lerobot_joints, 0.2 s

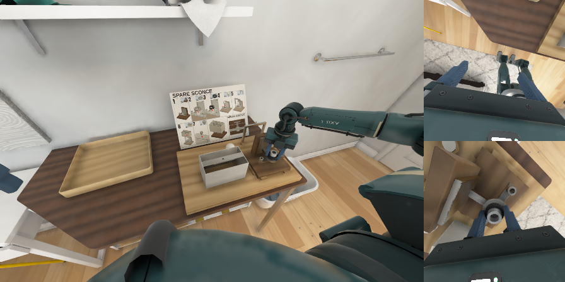R joints 82 74 -97 100 -95 75 -110, 421 -409 108, 0 0 -100, -68 -73 0, 39. L joints 114 72 -79 124 -63 112 -121, 311 292 379, 0 0 -100, 0 -100 0, 110. Torso joints 458. Base. Camera 108 -26 571, 70 -23 -68, -31 -95 0
{"right_j1.pos": 81.6, "right_j2.pos": 74.1, "right_j3.pos": -97.4, "right_j4.pos": 100.1, "right_j5.pos": -95.4, "right_j6.pos": 74.9, "right_j7.pos": -110.3, "right_grip.pos": 35, "left_j1.pos": 114.1, "left_j2.pos": 71.8, "left_j3.pos": -79.3, "left_j4.pos": 124.4, "left_j5.pos": -63.2, "left_j6.pos": 112.5, "left_j7.pos": -121.2, "left_grip.pos": 100, "t1.pos": 457.9, "forward.pos": 0.0, "left.pos": 0.0, "turn_left.pos": 0.0}

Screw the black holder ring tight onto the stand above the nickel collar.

{"right_j1.pos": 83.1, "right_j2.pos": 73.9, "right_j3.pos": -99.3, "right_j4.pos": 100.1, "right_j5.pos": -95.1, "right_j6.pos": 74.5, "right_j7.pos": -86.0, "right_grip.pos": 28, "left_j1.pos": 114.1, "left_j2.pos": 71.8, "left_j3.pos": -79.3, "left_j4.pos": 124.5, "left_j5.pos": -63.3, "left_j6.pos": 112.4, "left_j7.pos": -121.2, "left_grip.pos": 100, "t1.pos": 458.4, "forward.pos": -0.2, "left.pos": 0.1, "turn_left.pos": 0.0}
